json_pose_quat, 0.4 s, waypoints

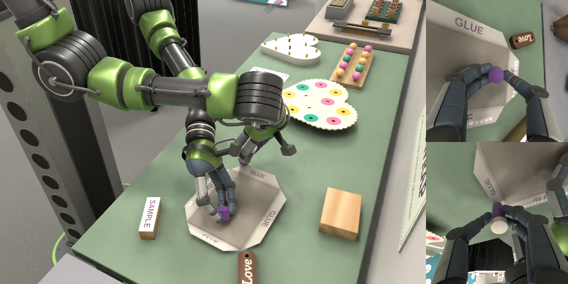R 517 -78 67, -32 16 -93, -49 -87 2, 13, tips 0 -15 145, 12 15 146, -12 15 146. L 505 -230 28, 49 -45 -74, -17 -89 43, 15, tips 0 17 145, 12 -16 146, -12 -15 145. Base. Camera 673 -654 601, -30 70 -65, 93 36 -3
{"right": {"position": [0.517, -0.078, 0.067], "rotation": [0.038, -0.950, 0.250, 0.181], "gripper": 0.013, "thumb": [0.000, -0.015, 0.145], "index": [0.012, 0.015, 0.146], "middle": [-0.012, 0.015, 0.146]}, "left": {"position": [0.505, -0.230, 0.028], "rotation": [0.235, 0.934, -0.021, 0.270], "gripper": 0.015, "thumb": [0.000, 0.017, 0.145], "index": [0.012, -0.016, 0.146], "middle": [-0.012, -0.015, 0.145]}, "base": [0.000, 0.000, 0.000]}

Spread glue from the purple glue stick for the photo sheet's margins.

{"right": {"position": [0.566, -0.088, 0.062], "rotation": [0.042, -0.950, 0.250, 0.183], "gripper": 0.000, "thumb": [0.000, 0.005, 0.136], "index": [0.012, -0.007, 0.135], "middle": [-0.012, -0.001, 0.139]}, "left": {"position": [0.505, -0.229, 0.027], "rotation": [0.235, 0.934, -0.020, 0.268], "gripper": 0.001, "thumb": [0.000, 0.001, 0.138], "index": [0.012, -0.003, 0.140], "middle": [-0.012, -0.004, 0.142]}}
